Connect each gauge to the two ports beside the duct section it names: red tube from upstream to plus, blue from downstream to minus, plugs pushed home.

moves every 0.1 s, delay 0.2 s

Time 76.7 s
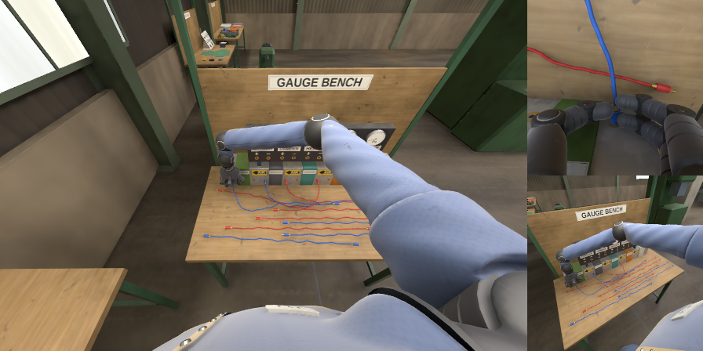C547 R454705423499598518400500496006t500485657i515513659m485514659e551580376

R500497498t500495501i500505501m500504501
R500496498t500499500i500501500
R499495498
R499492497
R499487495t500501500i500499500
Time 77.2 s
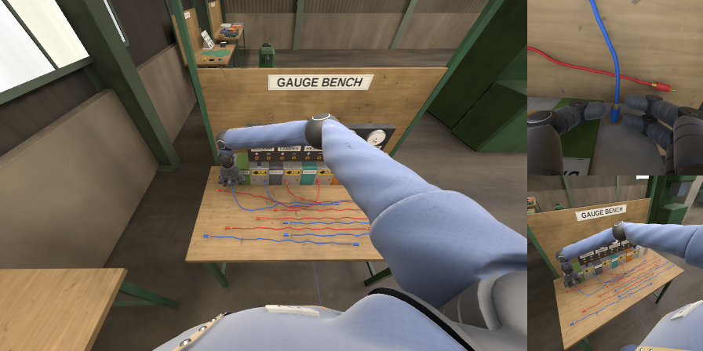C547 R454705423499598518400500496024t500476659i515523660m485522660e551580376

R500483490
R500480483500502500500e502489503
R501478475499504500500
R503479469499504500500
R511482468500506500500e512484503
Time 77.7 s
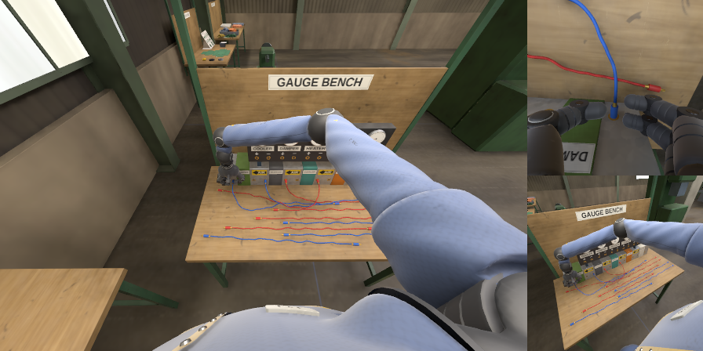C547 R454696417499598518400499498022t500477658i515522660m485522660e553576377

R521485471499508500500e515477504
R534489479499509500500e525476503
R545495486499509500500e536479501
R554497491499510500500e544487498
R558498494498511500500e548495495
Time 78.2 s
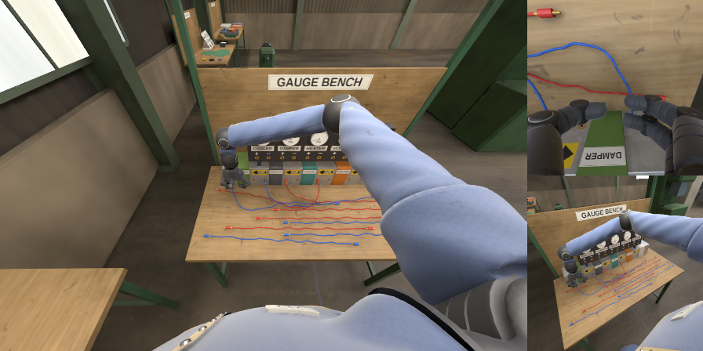C547 R469689403501598518401499513022t500477658i515522660m485522660e568563379

R559499495498511500500e552499492
R557498495499510500500e551499490
R557498494500510500500e552500487
R557498494500511500500e552499485
R558498494499511500500e550498483
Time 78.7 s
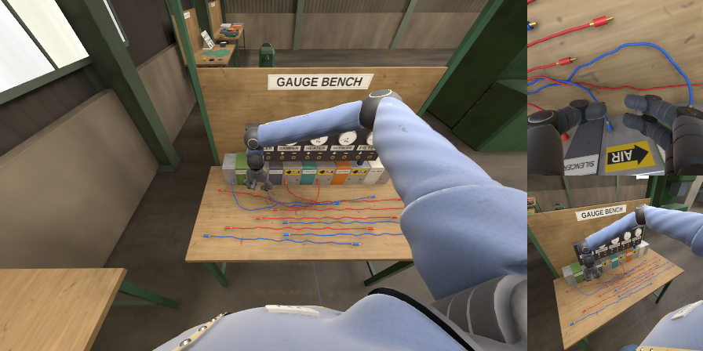C547 R497688401503599516405498530022t500477658i515522660m485522660e590561376

R558499494499510500500e549498481
R558498495500511500500
R558498495500511500500
R557498495499510500500
R557498494499510500500e546495473
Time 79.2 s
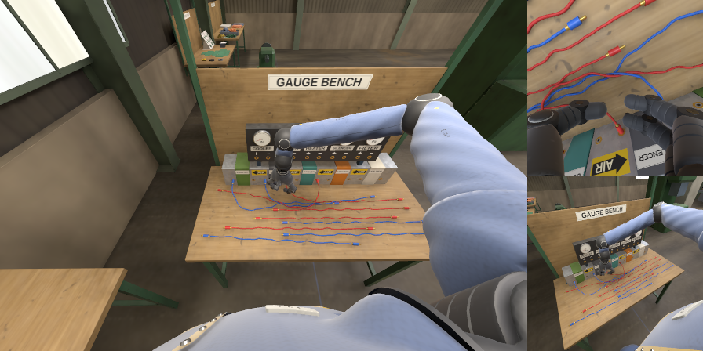C547 R532688398506599515414497551022t500477658i515522660m485522660e623560364

R557498494500511500500
R558498495500511500500
R558498494500510500500
R558498494500510500500e539497466
R558498494500511500500e536495466
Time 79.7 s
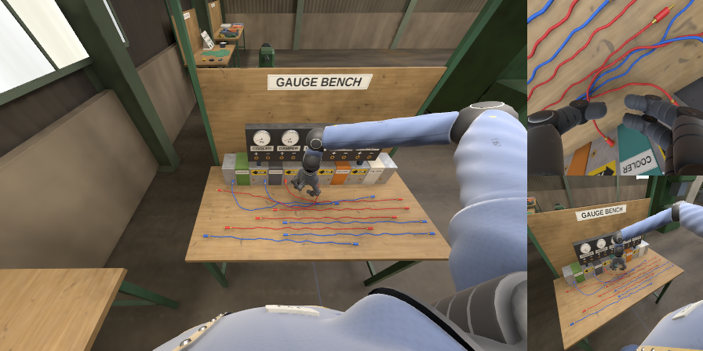C547 R560688396507599513424497565022t500477658i515522660m485522660e643558351

R557498495500511500500e535495465
R556498495500510500500e533502463
R555498494500510500500
R556498494500511500500
R557497495500511500500
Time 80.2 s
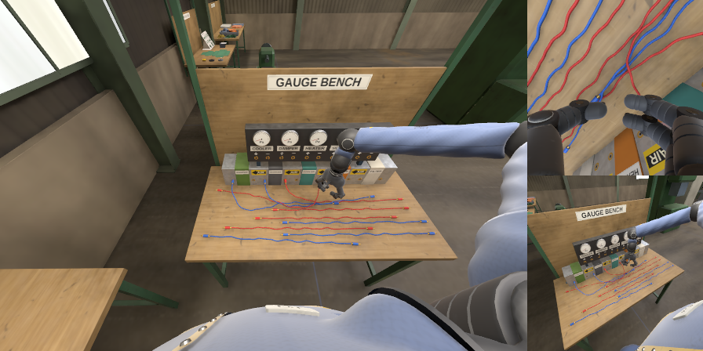C547 R592688394509599511438497579022t500477658i515522660m485522660e663556332

R558497495500510500500
R557498494500510500500
R557498494501511500500e519494468
R557497494501511500500
R558497494500510500500
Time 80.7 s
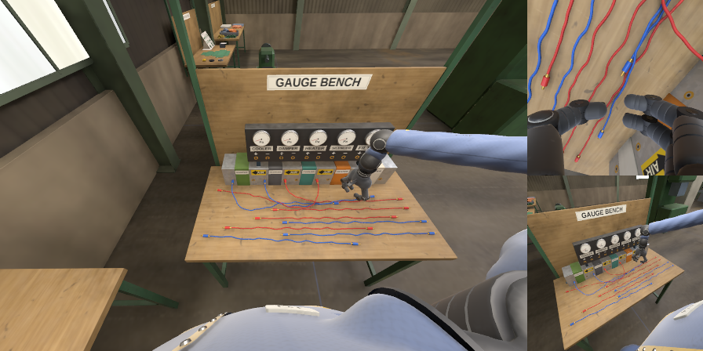C547 R623687392510599509455496589022t500477658i515522660m485522660e678556312

R558498494500510500500
R557498495501511500500
R557497495501511500500
R556498493500510500500
R554500494500510499500e506497485
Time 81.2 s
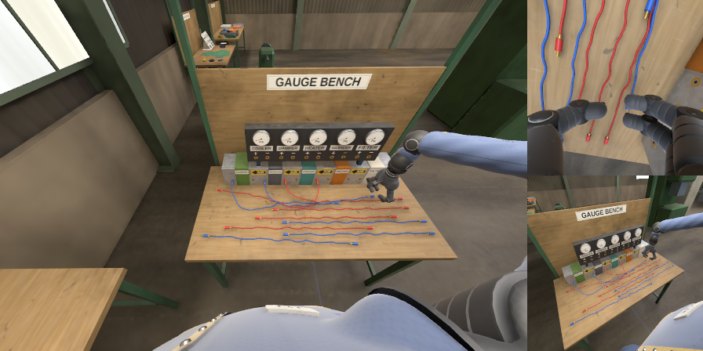C547 R655687390511599508474495596022t500477658i515522660m485522660e686554296

R549504495501509499500e503498492
R542508497501507500500
R534514496500505500500
R527518497500504499500
R523521497501504499500
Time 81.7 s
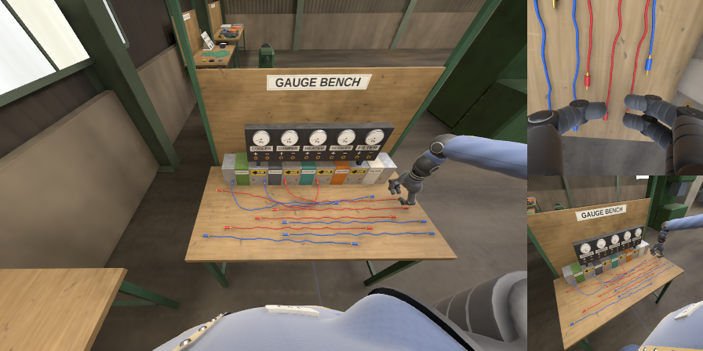C547 R682690388511599506490495599022t500477658i515522660m485522660e689554288

R523522497501504499500
R523521496501503500500
R521521496501503500500
R519518497501503500500
R515514498500502499500
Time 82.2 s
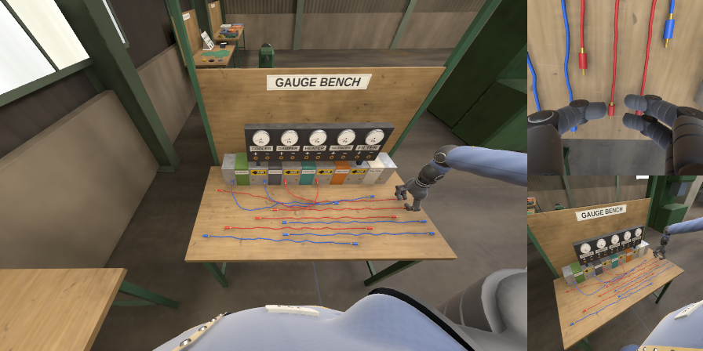C547 R696704386512599505497495600022t500477658i515522660m485522660e688557290

R509508498500502499500
R504503499
R501500499
hold
hold
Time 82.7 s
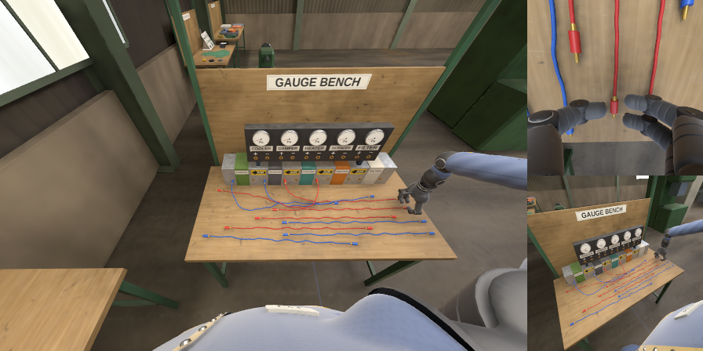C547 R701709386512599505500495600022t500477658i515522660m485522660e687559292

R498500499499500500500
R497503500497499500500
R497507500497499500500
R496509500497500500500
R498510499498500500500e492507517
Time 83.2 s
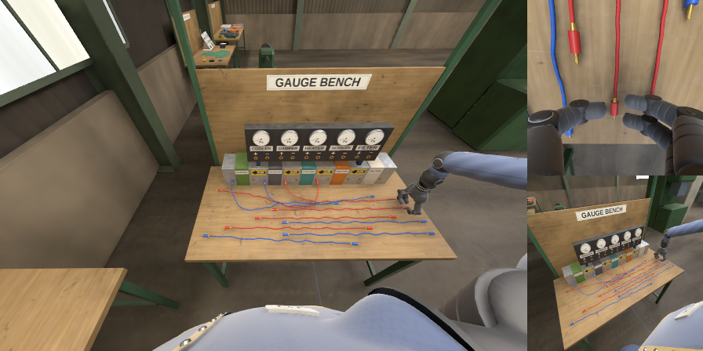C547 R701711387512599503499497600022t500477658i515522660m485522660e686560295

R498509499t500503500i500496500m500496499e493505515
R499506498t500502499i500498499m500497499
R499502498t500502500i500497500m500497500
R499500499t500502499i500498500m500498499
Rt500506498i500496499m500495498
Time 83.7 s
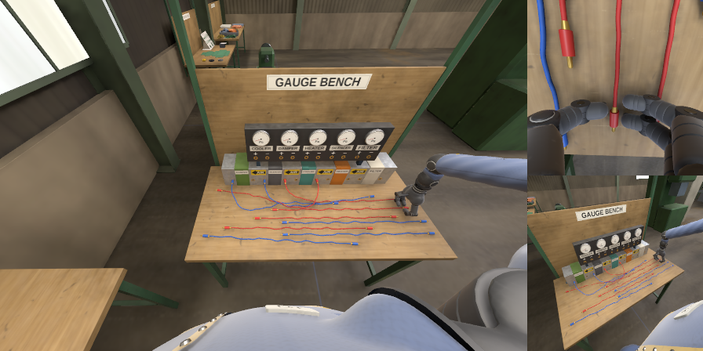C547 R700716386512599500499500600018t500479658i515519659m485520660e683562299

Rt500510495i500492497m500492496
Rt500508496i500494498m500493497
Rt500505498i500495499m500495499
Rt500506498i500495499m500494499
R499495498t500507497m500493498
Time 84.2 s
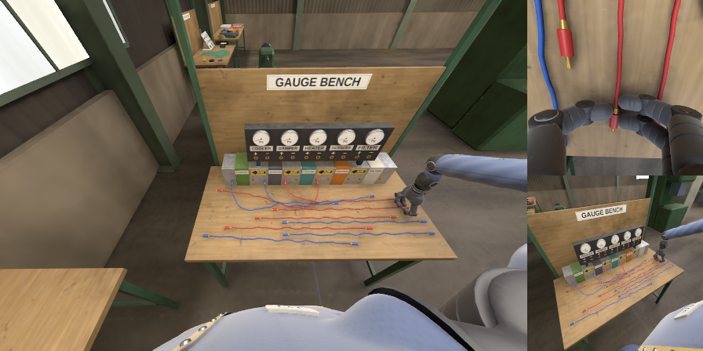C547 R700717386512599500499500600006t500485656i515513657m485515657e683562300

R499491498t500508496i500494498m500493498
R500487499t500509496m500492497
R500483499i500495498
R499483499i500495498m500491497
R499485499t500508496i500496499
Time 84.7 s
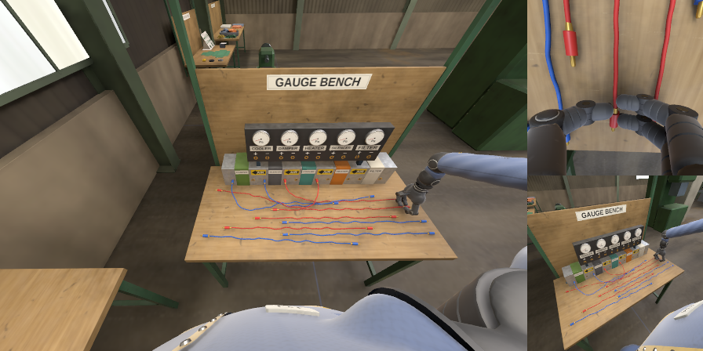C547 R700713386512599500499500600004t500486657i515510658m485514659e684561298

R499491499t500505498i500498500m500494499
Rt500504498i500499500m500495499
R499498499
Rt500505497i500498499m500495498
hold
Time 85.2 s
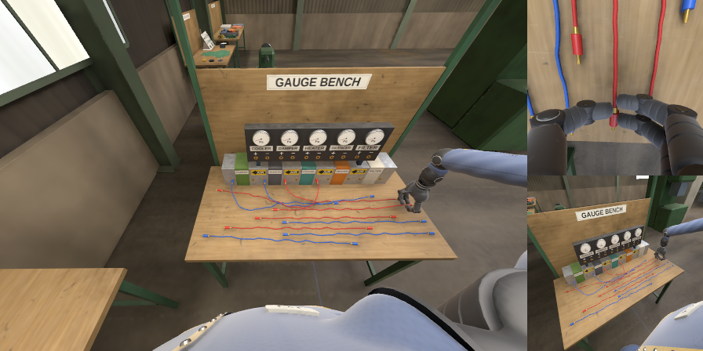C547 R700709386512599500499500600004t500486659i515511659m485514660e685559296

R499495499
R499492499500499500500
R497487499500497500500
R495481499500494500500
R492474499500490499500
R488468500500486499500
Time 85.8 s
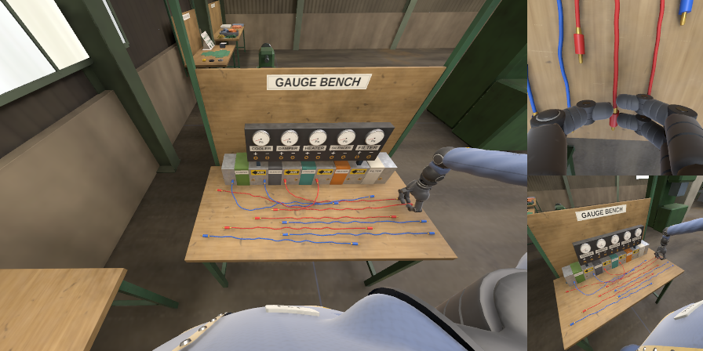C547 R700705386512599501496500600004t500486659i515511659m485514660e686558293

R483464501500481499500
R479463502500477498500t500506497i500497499m500494498
R478463502500475498500t500507496i500496498m500493497
R477463503500474498500t500508495i500495498m500492497
R475466502500474498500t500510494i500494497m500491496
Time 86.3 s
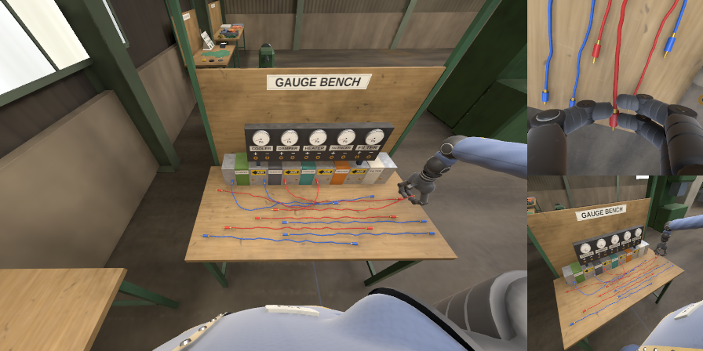C547 R693690387513599505467499595004t500486659i515511659m485513660e689554286

R472470504501475499500t500511494i500494497m500490496
R469479505501476499500t500511493i500493496m500489495
R464489506501476499500t500511493
R457500508501476499500
R453510510501477500500i500494497e495500518
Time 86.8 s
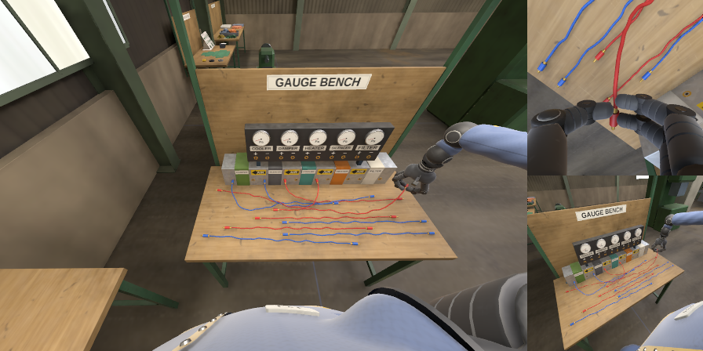C547 R679674390512598513427500569003t500486659i515509659m485514661e692551280

R450517511501479500500e493500524
R450520512502480500500
R454522511502481500500
R460522512501483500500
R467523515501486500500
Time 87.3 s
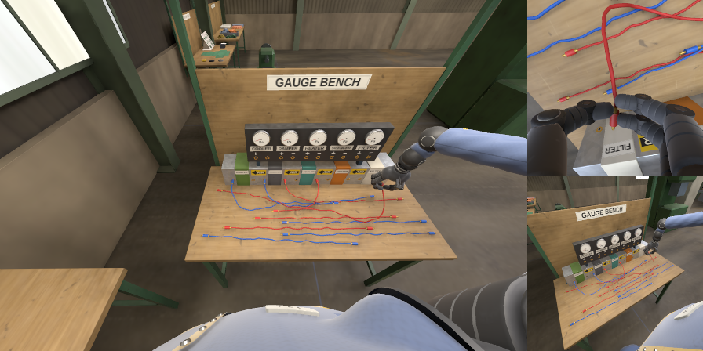C547 R654680396507598519405500533002t500486659i515509659m485514660e689552289

R475523518501489500500
R483523519501492500500
R487522520501493501500e486507527
R490521519501494501500
R491518519502495500500
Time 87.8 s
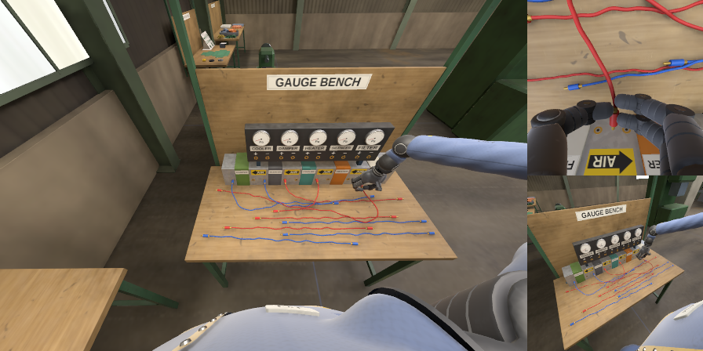C547 R638694405502598521400500508002t500486659i515508659m485513660e682556304

R492516514501496500500
R494512510501497500500
R497507505
R497502503t500509495i500496498m500491496
Rt500506496i500499499m500493497
